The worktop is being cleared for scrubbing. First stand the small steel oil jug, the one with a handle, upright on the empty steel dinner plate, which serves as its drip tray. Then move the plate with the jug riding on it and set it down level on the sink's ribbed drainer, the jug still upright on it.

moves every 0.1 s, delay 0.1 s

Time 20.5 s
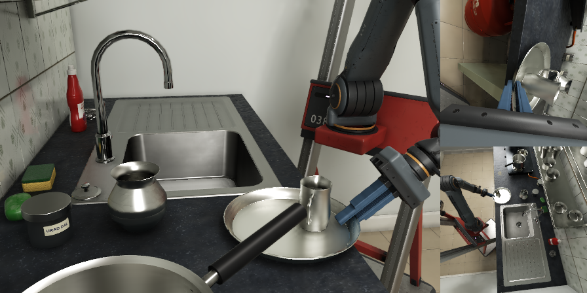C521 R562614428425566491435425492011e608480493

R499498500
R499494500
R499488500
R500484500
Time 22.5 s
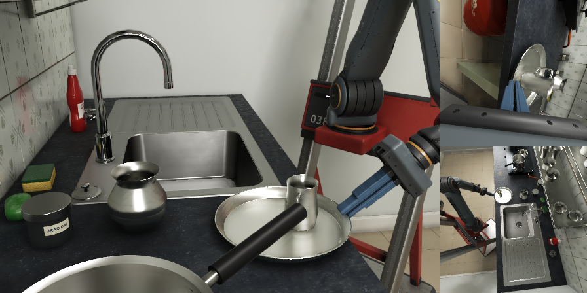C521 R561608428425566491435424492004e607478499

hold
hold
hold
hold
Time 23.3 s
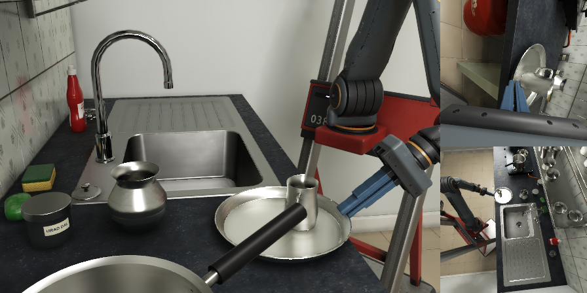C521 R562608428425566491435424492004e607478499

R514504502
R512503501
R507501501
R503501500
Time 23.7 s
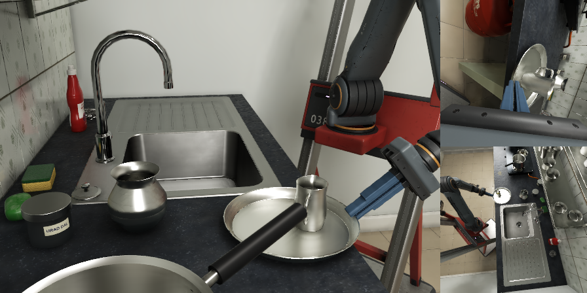C521 R566609429425565491435424492004e610479497

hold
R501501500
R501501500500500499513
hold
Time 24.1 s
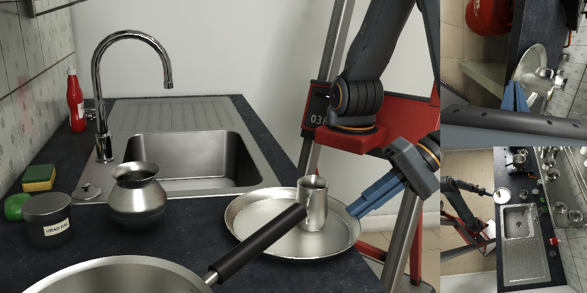C521 R567609429425565491435424492004e610479497

hold
hold
hold
hold
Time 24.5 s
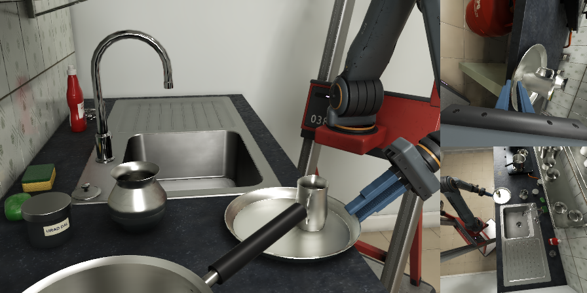C521 R567610429425565491435424492017e610479497

hold
R497503500
R493506499
R490509499
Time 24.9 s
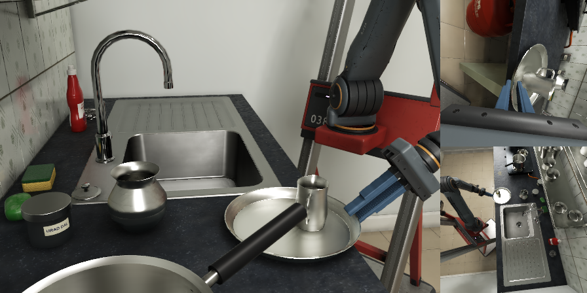C521 R566611429425566491435425492017e609479496

R490509500
R491509500
R493506499
R496503500
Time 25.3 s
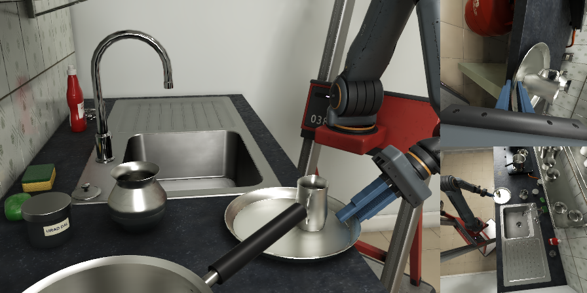C521 R562614428425566491435425492017e608480493

R499501500
hold
R500500500500500500483
hold
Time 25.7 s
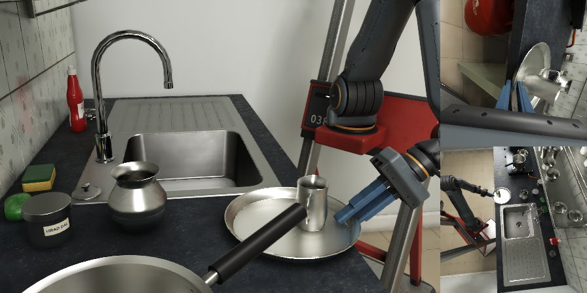C521 R562615428425566491435425492017e608480493

hold
hold
hold
hold
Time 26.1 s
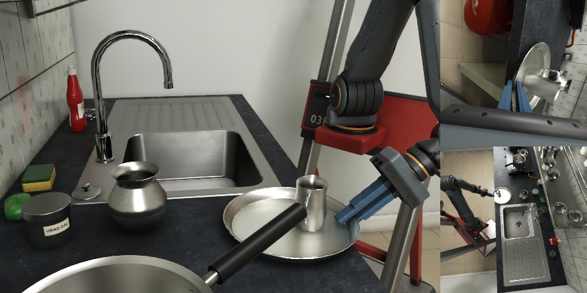C521 R562614428425566491435424493011e608480493

hold
hold
hold
hold
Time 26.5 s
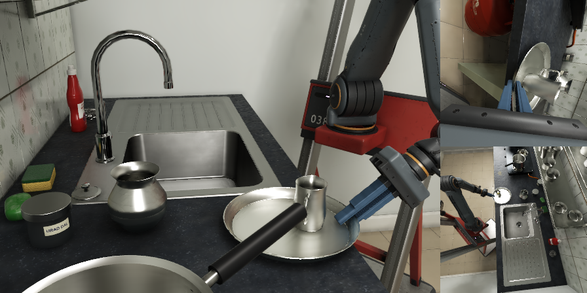C521 R562614428425566491434425493011e608480494

hold
R500494500
R500487500
R500482500
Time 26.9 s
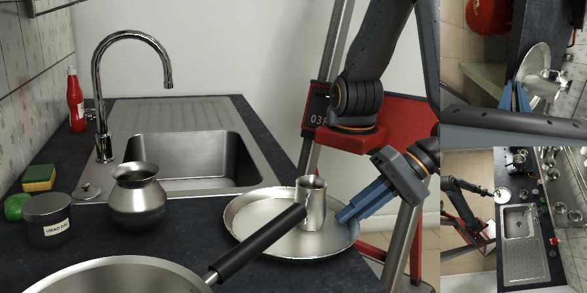C521 R562613428426567491434426492010e608480494

R500483500
R500489500
hold
hold
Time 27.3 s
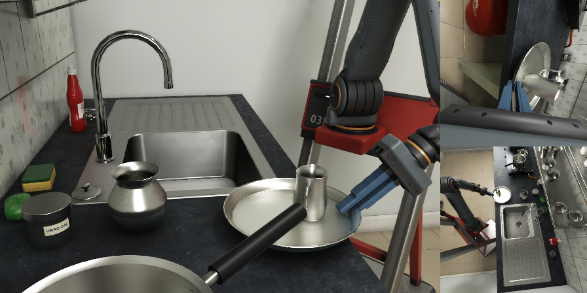C521 R562608428426567491434426492010e607477499

R500498500
R500497501500500503500
R498494505
R494490512
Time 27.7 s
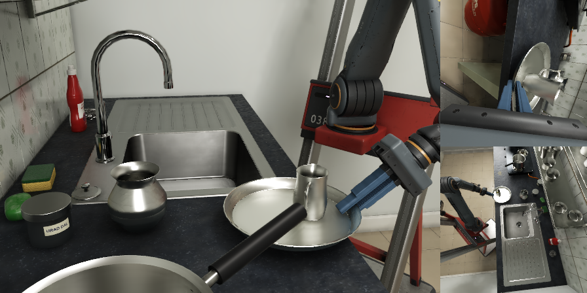C521 R562608429425566491434425492010e607478499

R486487521500503502500
R479488528500508503500
R469492533500513503500
R463496535500517502500
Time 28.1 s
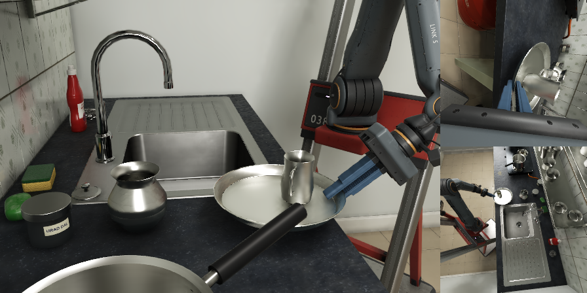C521 R553603440424565499435424499010e604475506

R460498536500519502500
R460498537500519502500
R460498537500518502500
R461498536500518502500
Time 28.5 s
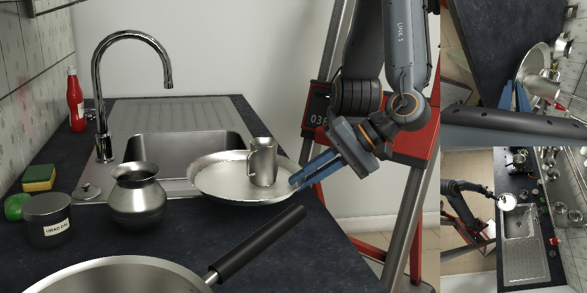C521 R536603456427566519436425517010e597474507

R461499537501519503500
R461499537501519503500
R462498539501518502500
R462498541501517502500
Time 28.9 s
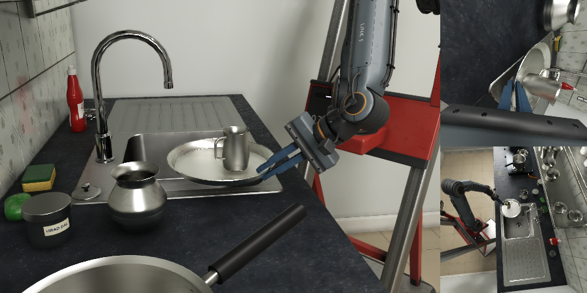C521 R522603469434566536443425532010e591475507

R464498543501517502500
R466498544501516502500
R468498546501514502500
R469499547502512502500
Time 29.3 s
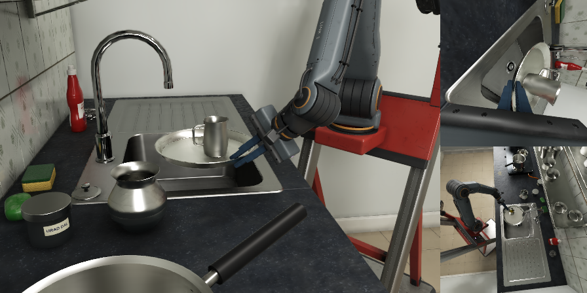C521 R505603491446566552453425547010e581475510

R472499549502511502500
R474498550502510502500
R476498550501509501500
R477498551502508501500
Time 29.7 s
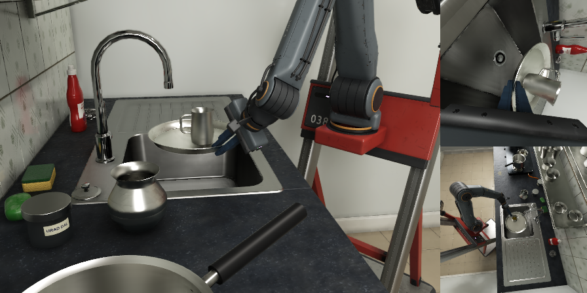C521 R494603512454566559461425553010e575475516

R479498553502506502500
R482498553502505502500
R484498553502504501500
R485498553502504501500
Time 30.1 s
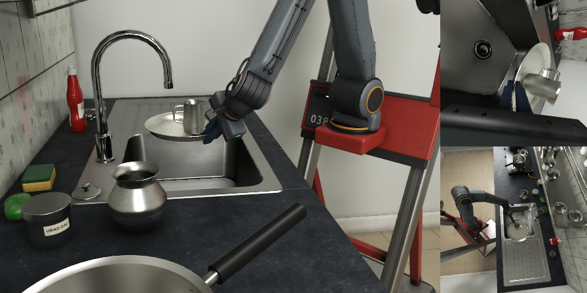C521 R487603532459566562465425556010e573474522

R487498554
R487498555
R488498555502501501500
R488498554502502501500
